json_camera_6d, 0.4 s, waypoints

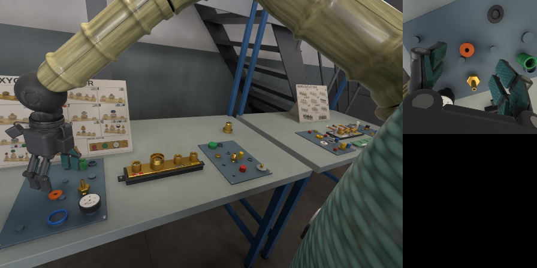R -392 111 496, -21 87 44, 16 -42 90, 80. Camera 1334, 14 -88 -45
{"arm": {"position": [-0.392, 0.111, 0.496], "rotation": [-0.964, -0.261, 0.047, 0.156, -0.416, 0.896], "gripper": 0.080}}

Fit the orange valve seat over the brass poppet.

{"arm": {"position": [-0.409, 0.131, 0.499], "rotation": [-0.970, -0.215, 0.117, 0.198, -0.411, 0.890], "gripper": 0.080}}
